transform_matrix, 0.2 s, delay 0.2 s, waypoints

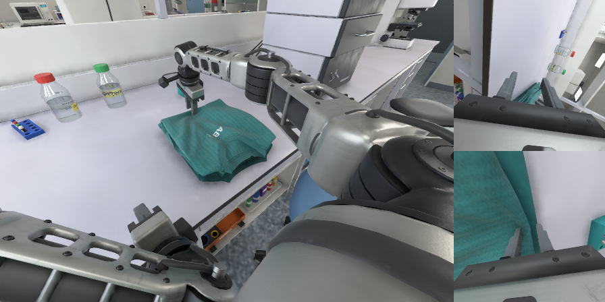R 646 -405 63, 25 -10 -96, 96 -10 26, 29. L 321 -69 73, 89 -3 -45, 45 1 89, 49. Base. Head -45 41. Camera 100 -59 396, 54 -53 -66, -70 -71 0
right matrix: 0.119 0.961 0.251 0.646 0.990 -0.096 -0.101 -0.405 -0.073 0.261 -0.963 0.063; gripper: 0.029
left matrix: 0.025 0.451 0.892 0.321 0.999 0.010 -0.033 -0.069 -0.024 0.892 -0.451 0.073; gripper: 0.049
base: 0.000 0.000 0.000
head: -0.778 0.720

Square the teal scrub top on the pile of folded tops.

right matrix: 0.120 0.953 0.277 0.651 0.990 -0.093 -0.107 -0.405 -0.076 0.287 -0.955 0.066; gripper: 0.038
left matrix: 0.026 0.452 0.892 0.321 0.999 0.010 -0.034 -0.069 -0.024 0.892 -0.452 0.073
